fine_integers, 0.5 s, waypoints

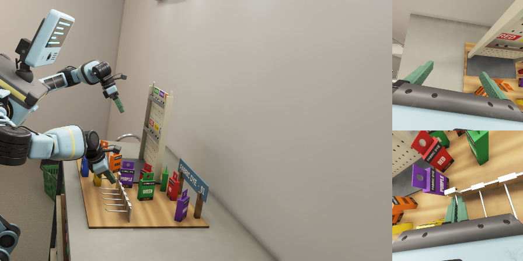R 519 -246 898, 55 33 -77, 13 -94 -31, 3. L 543 264 1092, 56 0 -83, 1 -100 0, 110. Base. Camera 438 -1658 1420, 25 95 -19, 96 -22 17
51948,-24572,89817,-26681,-493,-8320,291,54306,26403,109239,-30008,-89,-9276,11000,0,0,0

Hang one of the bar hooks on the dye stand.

52737,-18574,99265,-26659,-554,-8368,0,54296,26371,109230,-30008,-89,-9278,11000,-30,-15,2
